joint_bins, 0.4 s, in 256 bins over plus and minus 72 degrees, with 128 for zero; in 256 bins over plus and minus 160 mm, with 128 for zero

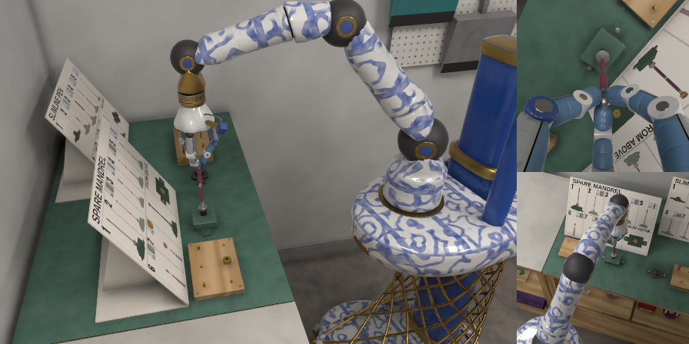R joints 32 32 13 76 -6 73 -14, 541 -213 193, 1 1 -100, 100 -9 1, 6, tips 0 -10 147, 10 6 147, -10 6 146. Torso joints 517. Camera 790 715 797, -33 -76 -56, -91 41 -2

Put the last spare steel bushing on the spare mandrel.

128 128 128 128 128 128 128 29 128 124 128 132 130 128 124 130 128 128
